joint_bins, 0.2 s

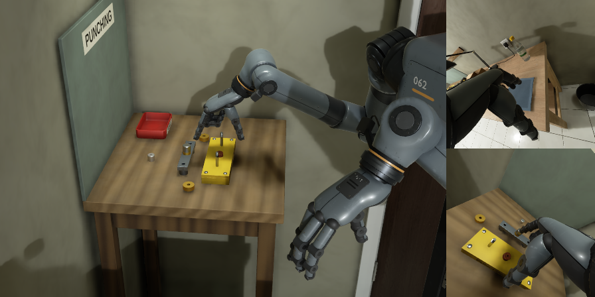R joints -23 22 32 134 24 -85 18, 350 -522 91, 1 0 -100, 85 -53 1, 71, tips 17 -13 122, 29 105 124, 6 44 75, -13 40 66. L joints 41 62 -30 142 51 -100 69, 483 147 254, 0 0 -100, -100 0 0, 96, tips 17 13 122, 29 -106 123, 6 -107 125, -18 -107 121. Torso joints 676. Base. Camera 931 685 822, -38 -78 -50, -90 44 0

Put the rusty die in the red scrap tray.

127 126 126 126 125 133 127 143 128 138 128 127 121 129 128 128 128 128 128 128 128 128 128 128 128 128 128 255 128 128 128 128 128 128 128 128 128 128 128 128 128 128 128 128
